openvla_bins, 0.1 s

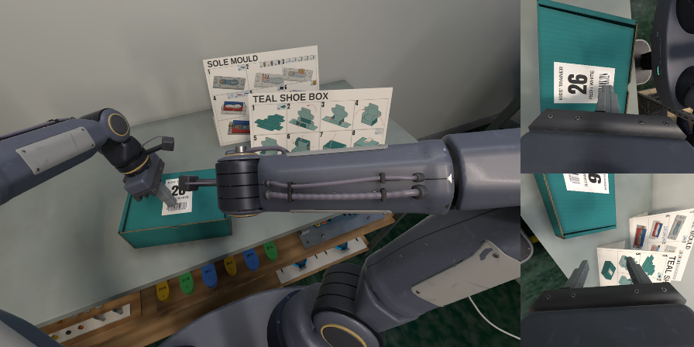R -43 13 524, -9 0 100, -11 -99 -1, 70. L -227 70 593, 33 69 65, 14 64 -76, 0. Base. Head -21 50. Camera 630, 0 -64 -77

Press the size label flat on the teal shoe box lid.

128 128 128 128 128 128 162 119 121 119 128 129 129 93 128 128 128 128 128
